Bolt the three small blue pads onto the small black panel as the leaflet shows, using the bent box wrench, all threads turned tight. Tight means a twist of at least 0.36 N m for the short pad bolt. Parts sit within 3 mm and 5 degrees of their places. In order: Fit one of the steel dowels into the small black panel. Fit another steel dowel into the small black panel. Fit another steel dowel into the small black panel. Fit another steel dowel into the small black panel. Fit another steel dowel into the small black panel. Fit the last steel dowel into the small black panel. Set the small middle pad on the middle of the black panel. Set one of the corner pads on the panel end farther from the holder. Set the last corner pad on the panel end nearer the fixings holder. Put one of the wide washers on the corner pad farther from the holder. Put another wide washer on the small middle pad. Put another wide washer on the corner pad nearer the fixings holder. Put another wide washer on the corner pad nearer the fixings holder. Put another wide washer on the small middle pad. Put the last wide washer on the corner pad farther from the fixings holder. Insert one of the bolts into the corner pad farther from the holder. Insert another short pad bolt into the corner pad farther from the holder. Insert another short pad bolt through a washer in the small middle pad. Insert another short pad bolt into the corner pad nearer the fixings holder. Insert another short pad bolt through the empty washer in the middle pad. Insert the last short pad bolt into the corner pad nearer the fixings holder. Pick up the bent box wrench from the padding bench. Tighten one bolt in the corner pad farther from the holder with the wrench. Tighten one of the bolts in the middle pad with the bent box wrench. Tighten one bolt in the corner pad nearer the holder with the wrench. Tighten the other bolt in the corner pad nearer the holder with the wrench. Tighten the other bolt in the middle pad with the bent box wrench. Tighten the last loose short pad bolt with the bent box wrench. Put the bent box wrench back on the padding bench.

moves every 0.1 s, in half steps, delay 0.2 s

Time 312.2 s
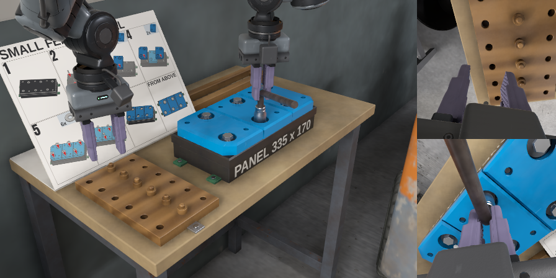C529 R527598472499600500401499483013e607521501 L454603423500600500589500546040e466499354

R487476480498492504500
R467482459497486511500e481508488
R450490437494478517500e479508465
R443494424492476518500
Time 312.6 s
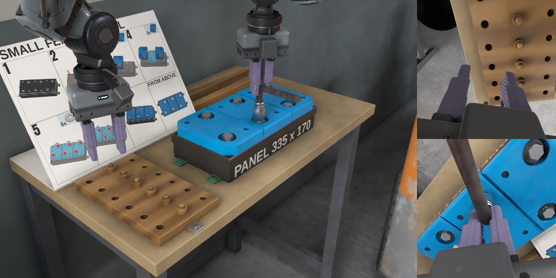C529 R524594468496600499403496476013e603522503 L454603424500600500589500546040e466499354

R450496437492478515500
R463496455494484511500
R482496475497492506500
R495498491
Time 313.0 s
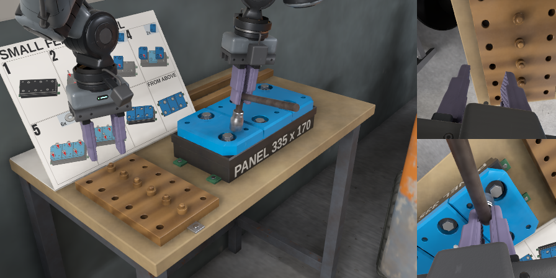C529 R513593454485599493409484462013e598523496 L454603423500600500589500546040e466499354

hold
hold
R496502501493498504500
R496510507487498507500
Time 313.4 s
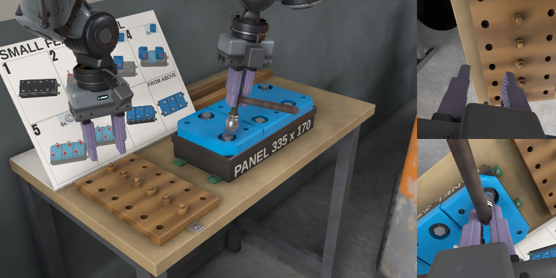C529 R513593453485599493410483461013e598523496 L454603423500600500589500546040e466499354

R503510506
R503506503
R496502501
R493502498
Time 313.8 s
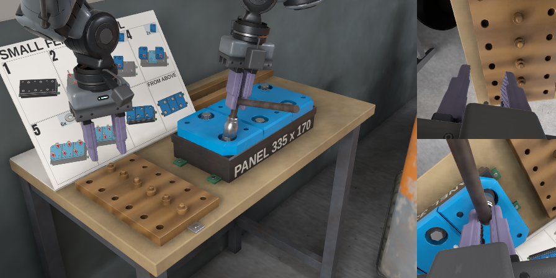C529 R512595454482598487411478461013e604521490 L454603423500600500589500546040e466499354

R493502498
R493502498499500499500
R490500498502500490500
R487498495506500483500
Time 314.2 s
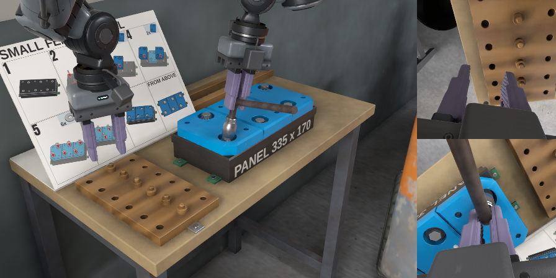C529 R511595454483598487410479461013e603522489 L454603423500600500589500546040e466499354

R486498494508500482500
R489500494506500483500
R494502497505498490500
R499502499501500499500
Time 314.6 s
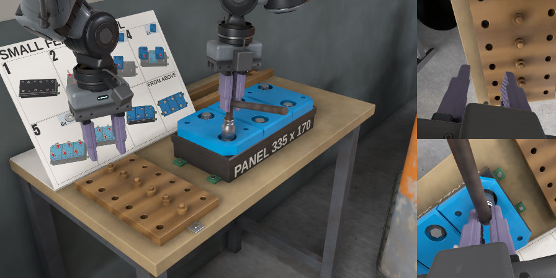C529 R509596453497600493408495460013e590524492 L454603423500600500589500546040e466499354

hold
R500500500
hold
hold
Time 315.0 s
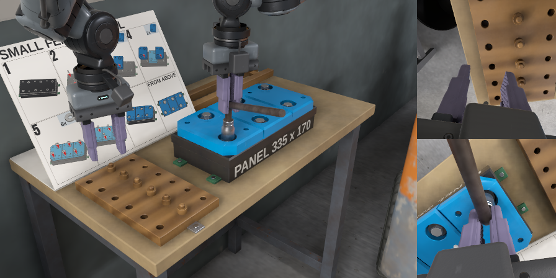C529 R509596452498600494408496460013e589525492 L454603423500600500589500546040e466499354

R500502497501500501500
R500506494506500503500
R502508493508498503500
R502514493510498505515
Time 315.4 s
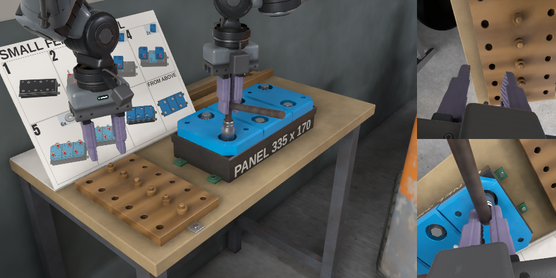C529 R509596452497600497408496461013e587525494 L454603423500600500589500546040e466499354

hold
hold
hold
hold
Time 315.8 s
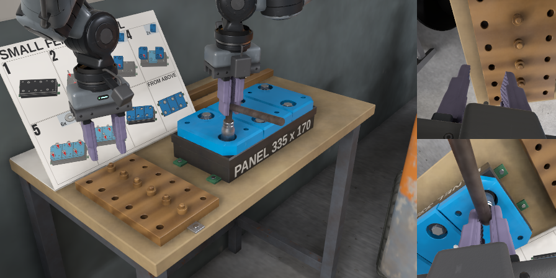C529 R509597452496600501408496461013e585525496 L454603424500600500589500546040e466499354

hold
R500500506
R491494528499500496500
R483490549497500491472
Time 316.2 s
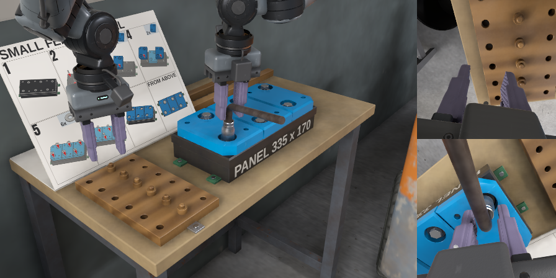C529 R509598452495600501408496460028e585525496 L454603423500600500589500546040e466499354

R482486557499500493500
R498486554
R536490535
R570494511
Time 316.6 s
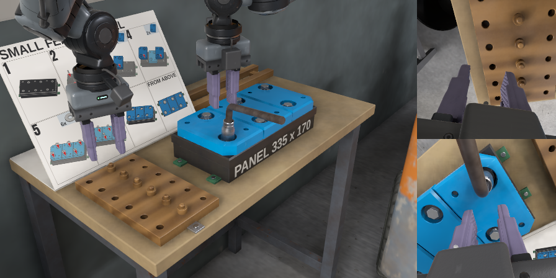C529 R507595463500600500408500460028e587525498 L454603423500600500589500546040e465499354

R580498466e539494524
R562500423
R516500394
R475500397
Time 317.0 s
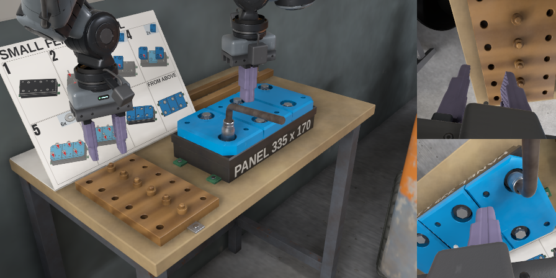C529 R522595456500600500408499460000e594524503 L454603423500600500589500546040e466499354

R471498434
R489498477
hold
hold
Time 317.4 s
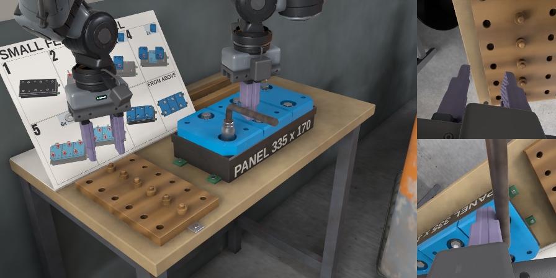C529 R518595442500600501408500460000e584525497 L454603423500600500589500546040e465499354

R488500492
R475500488500498500500
R448500485
R422500493500498500500
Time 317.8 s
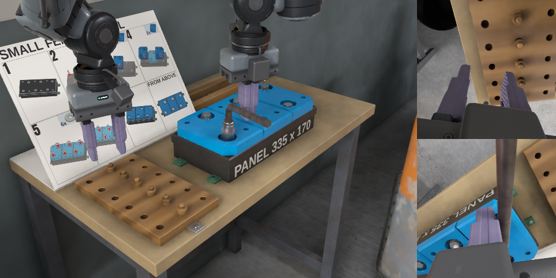C529 R516595441500600500409500460000e582525495 L454603423500600500589500546040e466499354

R404498529499496501500
R410498573499496501500
R455500610500496500500
R510500619500496500500
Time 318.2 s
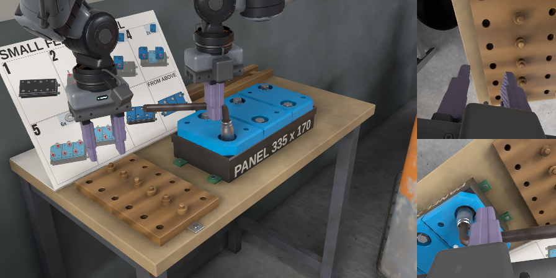C529 R497595447500600500410500457000e573525489 L454603423500600500589500546040e466499354

R572502594500496500500
R610502550
R618502486500496500500e579490544
R599500430e531494531
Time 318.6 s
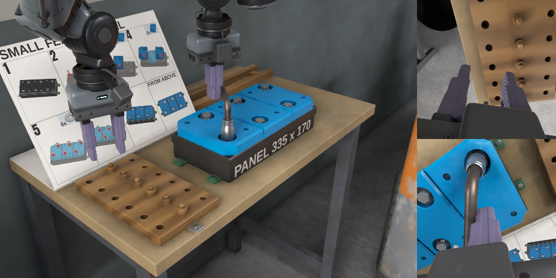C529 R509595467500600499411500455000e590525500 L454603423500600500589500546040e466499354

R545500390500496500500e472504502
R487502381e428510461
R427500404500496500500e412506429
R390498450500496500500
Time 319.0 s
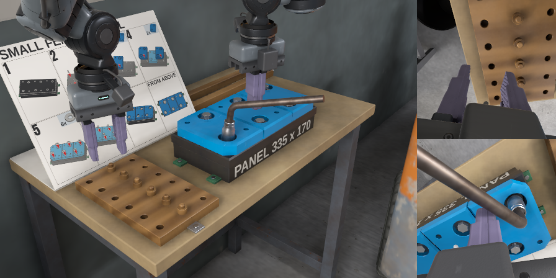C529 R520595447499600500412499452000e588525500 L454603424500600500589500546040e466499354

R382496514499496499500
R404498570499496499500
R459500612500496500500
R517502621500496500500
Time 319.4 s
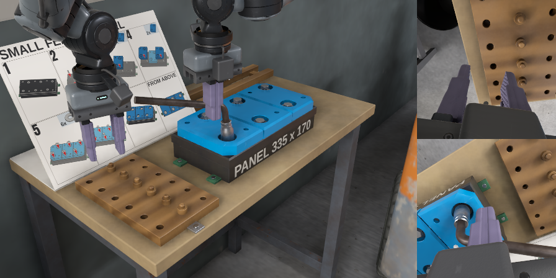C529 R497594447500600500414500450000e573525489 L454603423500600500589500546040e465499354

R575502595501496501500
R612500546501496501500
R620502481500496500500
R596502424e532494528
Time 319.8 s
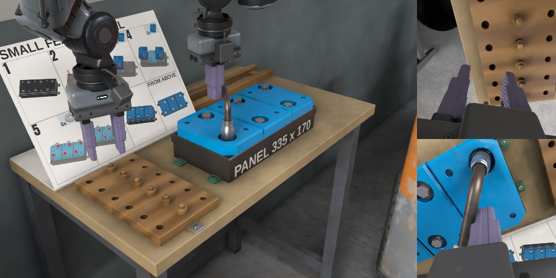C529 R509594467500600500415500447000e590525501 L454603423500600500589500546040e465499354

R539500390500496500500e469506493
R483500379
R424498410500496500500
R387498455
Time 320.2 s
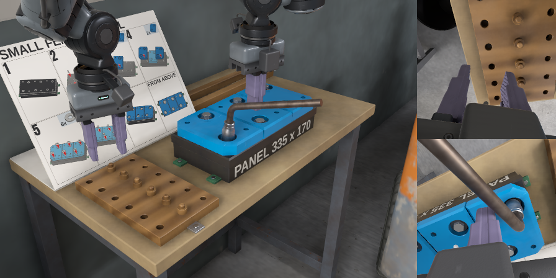C529 R520595446499600500417500445000e587525500 L454603423500600500589500546040e466499354

R383498519499496499500
R407498576499496499500
R464500613500496500500
R520500618
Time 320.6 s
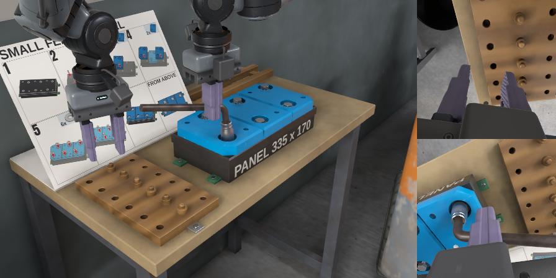C529 R497595448500600500418500442000e573525490 L454603423500600500589500546040e466499354

R580502589500496500500
R615502544500496500500
R614502478501496501500
R590500421501496501500e523494531
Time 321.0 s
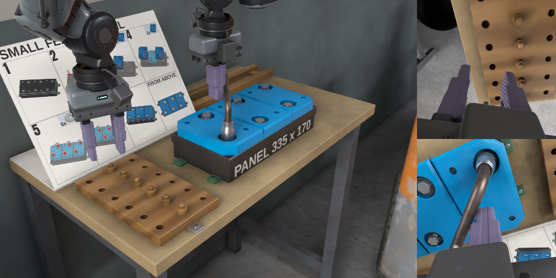C529 R510595467500600500420500440000e591525501 L454603423500600500589500546040e466499354

R535500388500496500500e465506492
R479500380499496499500
R419498414500496500500
R384498458500496500500
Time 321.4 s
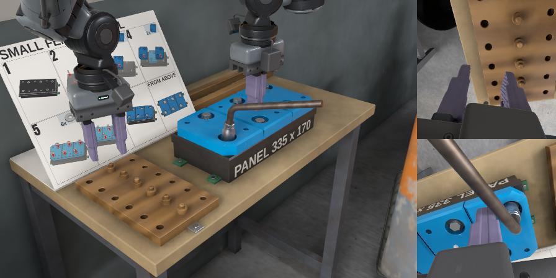C529 R519595446500600500422499437000e587525501 L454603423500600500589500546040e466499354

R385498523499496499500
R410498579499496499500
R468500615500496500500
R524500620
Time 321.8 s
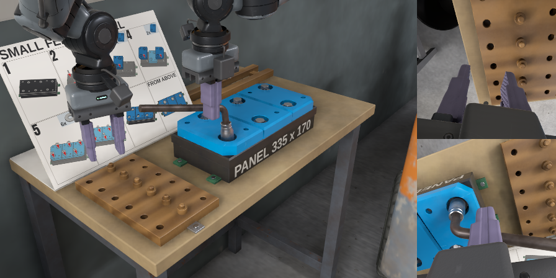C529 R496595448500600500424500435000e573525491 L454603423500600500589500546040e466499354

R583502586501496501500
R615502538501496501500
R614502473500496500500
R592500423500496500500e523494528
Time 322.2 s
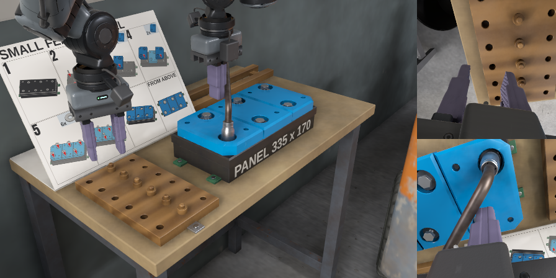C529 R511595467500600500426500433000e592524503 L454603424500600500589500546040e466499354

R550500415e484502507
R512500431500498500500
R490500452
R490498466
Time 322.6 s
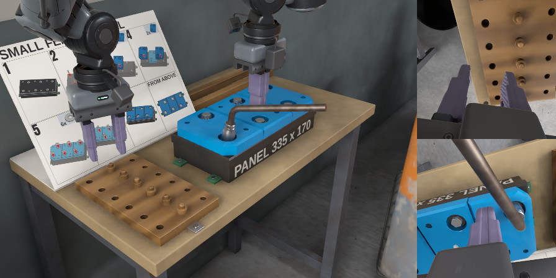C529 R523595451499600500427499431000e592524505 L454603423500600500589500546040e466499354

R496480484
R496464501500498500540
R483464511507494504500
R464472512512488510500
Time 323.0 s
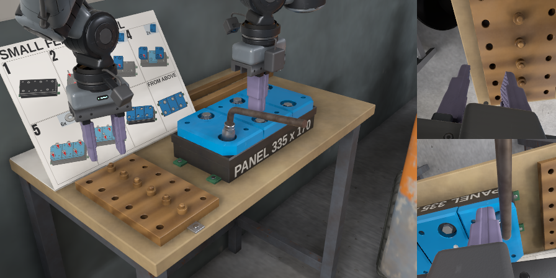C529 R522590447499600500428499431000e587525506 L454603423500600500589500546040e466499354

R454486515514484515500
R458498520514484515500
R477500513510490510500
hold
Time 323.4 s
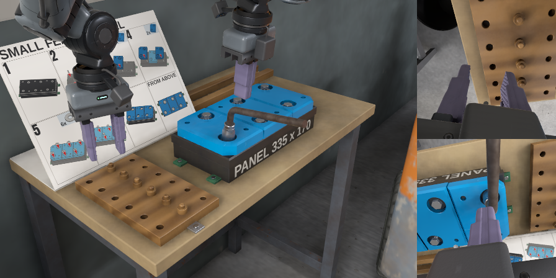C529 R513587450489599510436500423000e574524514 L454603423500600500589500546040e466499354

R500500500
hold
hold
hold
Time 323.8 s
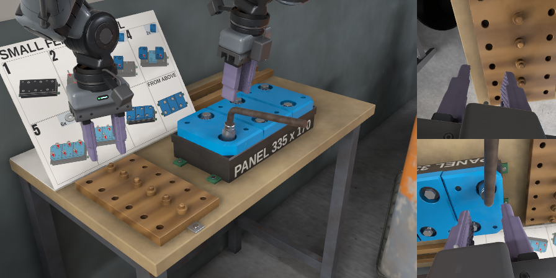C529 R512587451487599511437500423040e572524515 L454603423500600500589500546040e466499354

R499522499500520500500
R497546497499536499500
R496552496499526499500
R499548499500508500460
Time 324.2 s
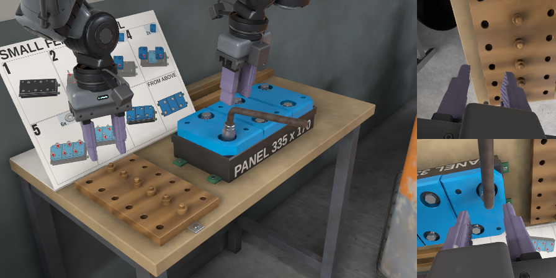C529 R512592451489599512427500432040e573524511 L454603423500600500589500546040e466499354

R499530501
hold
hold
hold
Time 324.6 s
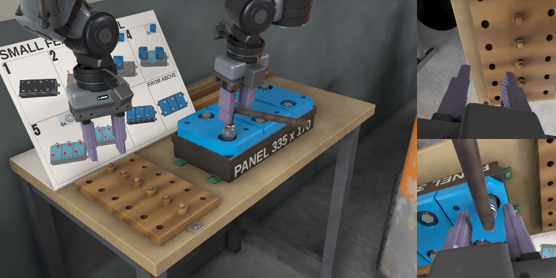C529 R512599450489599513424500435036e575525507 L454603423500600500589500546040e466499354

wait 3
R500500500
hold
hold
R493498504489522494500
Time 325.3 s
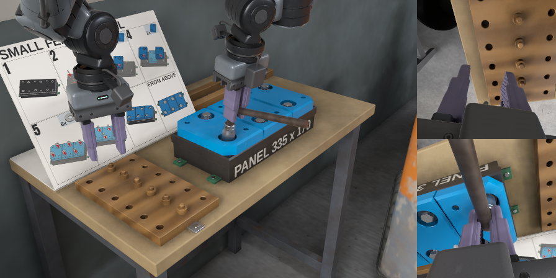C529 R512599450489599513424500435013e575525507 L454603423500600500589500546040e466499354

R488496508478544488500
R488496508479552489500
R493496507486552494500
R496498504493552498500e513498464
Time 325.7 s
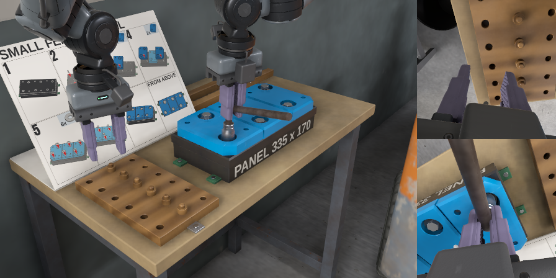C529 R510598452498600502410499457013e584525498 L454603423500600500589500546040e466499354

R496498501497550500500
R496498501499538499500
R497498503500524500500
R499498501500514500500
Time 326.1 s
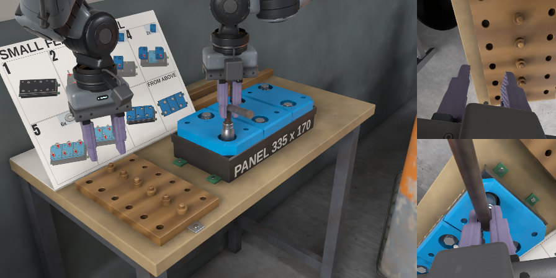C529 R509598452500600499401499489013e585525492 L454603423500600500589500546040e466499354

hold
hold
R500498503500498500500
R501496501500492500500
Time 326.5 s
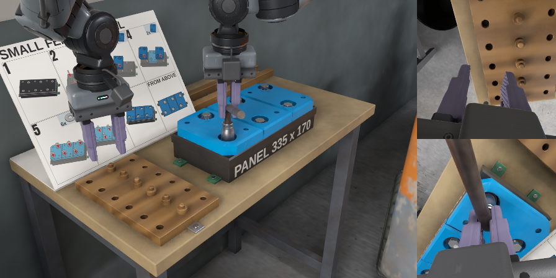C529 R509598452499600499400499494013e585525491 L454603423500600500589500546040e466499354

R501484501
R498474507500494500500
R492476532500482506500
R482484560497468511500
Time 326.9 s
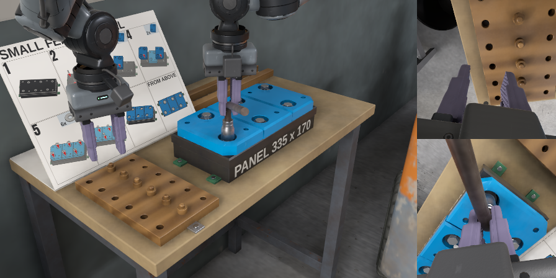C529 R509595453499600499401499489013e584525494 L454603423500600500589500546040e465499354

R477488587494458514500
R475490597494452517500
R479496588494456517500
R485502566495468513500
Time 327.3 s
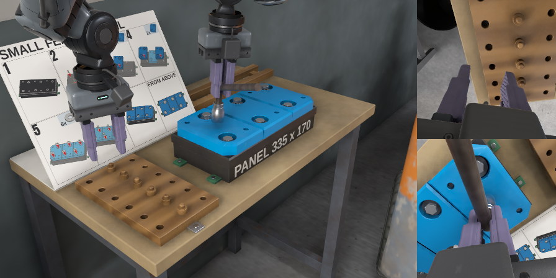C529 R504592470490599494409488460013e595524495 L454603423500600500589500546040e465499354

R493504534497484506500
R497500511499494501500
hold
hold
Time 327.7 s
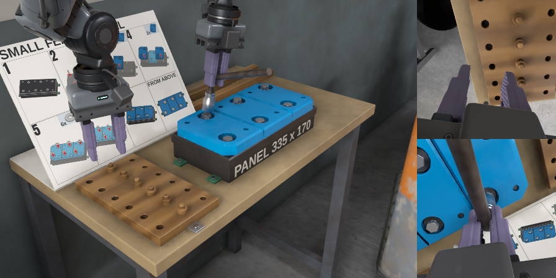C529 R502593479485598489418482446013e599523488 L454603423500600500589500546040e465499354

R499504499499502499500
R499510499
R499508499
R500504500499500499500
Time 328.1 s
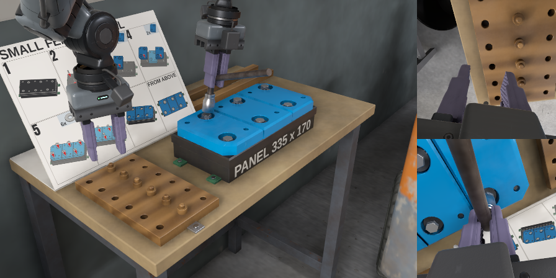C529 R502594479486598489417482446013e598523488 L454603423500600500589500546040e466499354

R497502500
R494500497
R494500497
R496500496500500497500
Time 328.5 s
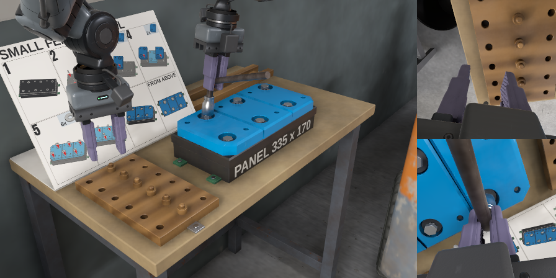C529 R501595479486598489417482446013e597523488 L454603423500600500589500546040e466499354

R493498496503500492500
R490498493509500486500
R489498491511500482500
R492498494509498483500
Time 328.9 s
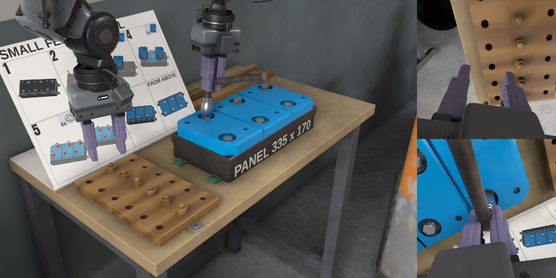C529 R500595478493600494416490446013e592524493 L454603423500600500589500546040e466499354

R496500496505500490500
R500504500
hold
hold
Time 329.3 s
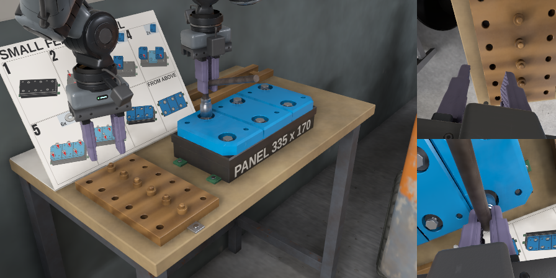C529 R499596477501600498416499446013e585525497 L454603423500600500589500546040e466499354

hold
R500502497503500500500
R502506496507500502500
R503506494507500504500
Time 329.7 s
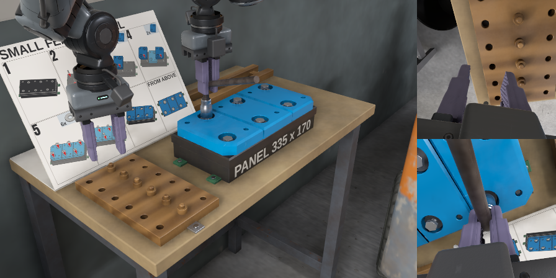C529 R499597477500600499416500446013e585525498 L454603423500600500589500546040e466499354

R503508494508500506515
hold
R501502499
hold
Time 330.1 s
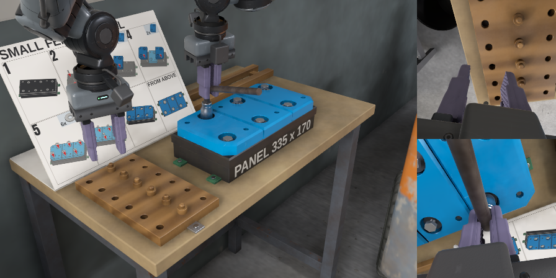C529 R499598476496600506416500445013e584525503 L454603423500600500589500546040e466499354

hold
hold
R496498504
R484494526494498497500
